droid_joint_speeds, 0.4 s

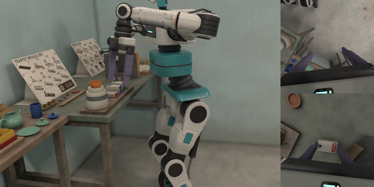R joints 77 98 -99 124 -101 72 34, 286 -435 34, 0 0 -100, -9 -100 0, 80. L joints 137 83 -121 116 -88 93 -134, 406 421 233, 20 6 -98, -26 97 0, 128. Torso joints 366. Base. Camera 571 1492 496, -22 -93 -29, -97 24 -6

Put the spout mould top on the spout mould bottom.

[0.18, -0.12, 0.40, 0.24, 0.28, 0.51, 0.02, 0.46, 0.00, 0.00, 0.00, 0.00, 0.00, 0.00, 0.00, 0.00, 0.000, 0.000, 0.000, 0.000]
